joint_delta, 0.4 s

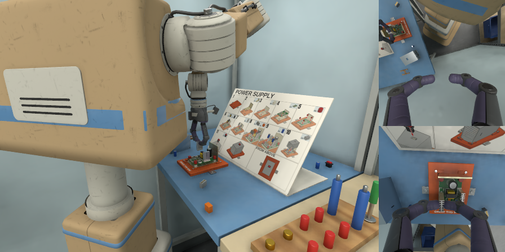R joints 114 16 -126 122 -55 4 -34, 307 -177 75, -1 -1 -100, -71 -70 1, 4, tips 0 -11 129, 0 9 130. L joints 149 17 -94 109 -84 57 123, 264 139 379, 0 0 -100, -51 86 0, 25, tips 0 21 130, 0 -20 130. Torso joints 537. Base. Camera -386 -371 350, 91 31 -27, 31 -95 -3

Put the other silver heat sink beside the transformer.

R478503490497507472486496t500504498i500493496 L500500500500500500500499t500501500i500500500 B500500500
